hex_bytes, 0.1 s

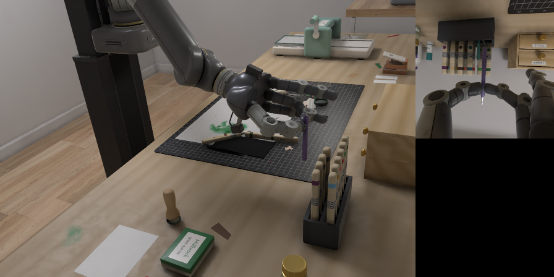R 155 354 681, 77 33 -55, 58 0 81, 1, tips 0 -16 158, 30 95 176, 0 8 160, -30 95 176. Camera 522, -5 47 88, 99 11 0

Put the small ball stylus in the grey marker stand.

8188118648067E77FFFFF800800800800800800800800800800800800
